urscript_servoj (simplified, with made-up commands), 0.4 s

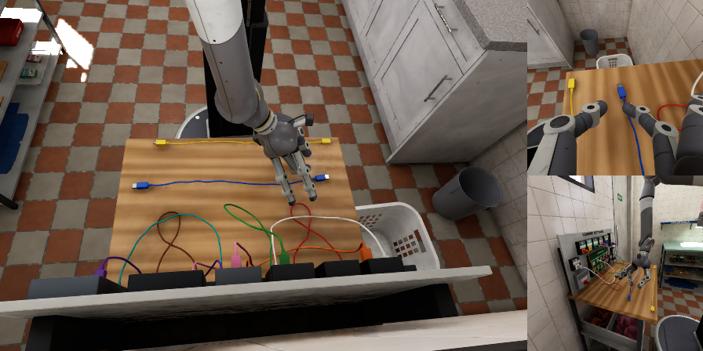R joints 20 67 11 120 -72 -38 88, 468 137 873, 16 66 -73, 97 -25 -1, 24, tips 0 -25 176, 30 122 159, 0 23 178, -30 124 157. Torso joints 965. Camera 862 -120 1565, -45 17 -88, 16 98 11
servoj([0.3490, 1.1765, 0.2007, 2.0953, -1.2528, -0.6660, 1.5435])
rq_move(214)
set_thumb([0.000, -0.025, 0.176])
set_index([0.030, 0.122, 0.159])
set_middle([0.000, 0.023, 0.178])
set_ring([-0.030, 0.124, 0.157])
set_torso([0.965])

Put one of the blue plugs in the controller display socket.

servoj([0.3395, 1.1949, 0.1889, 2.0640, -1.3097, -0.6661, 1.5782])
set_thumb([0.000, -0.026, 0.176])
set_index([0.030, 0.126, 0.156])
set_middle([0.000, 0.022, 0.178])
set_ring([-0.030, 0.125, 0.157])
